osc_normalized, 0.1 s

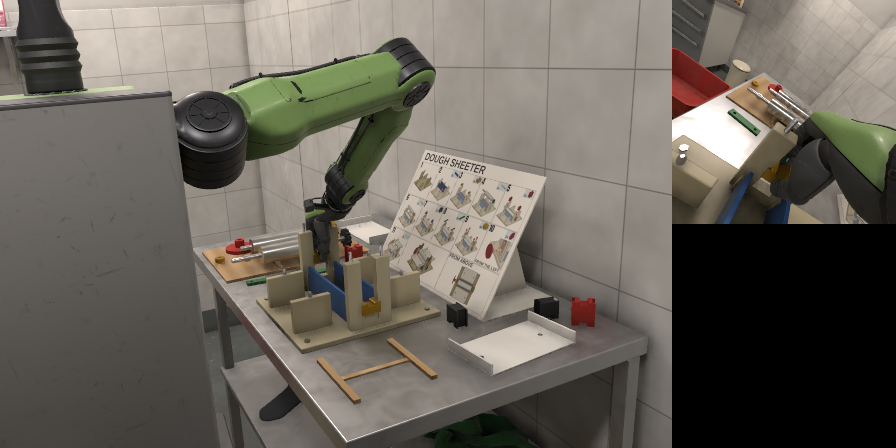R 488 -429 93, 12 1 -99, 99 11 12, 19, tips 15 29 124, 21 63 126, 4 64 125, -13 60 122. Base. Camera -742 -78 533, 91 -29 -28, -32 -94 -6

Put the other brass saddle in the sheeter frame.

[0.000, 0.000, 0.000, 0.000, 0.000, 0.000, 0.56, 0.000, -0.018, 0.001, 0.001, 0.014, 0.001, 0.000, 0.009, 0.001, -0.001, 0.010, 0.001, 0.000, 0.000, 0.000]
